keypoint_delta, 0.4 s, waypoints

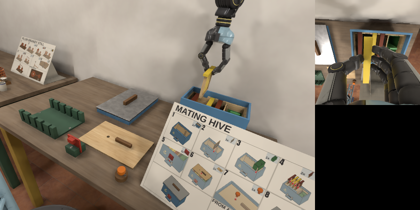R 275 199 761, 2 100 -1, 88 -2 -47, 16, tips 0 -21 175, 30 18 178, 0 18 178, -30 18 178. Base. Camera 514, 6 49 87, 99 -11 0

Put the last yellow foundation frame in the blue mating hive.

R511599496496498503471502517t500527487i500485494m500487495r500485494 B500500500
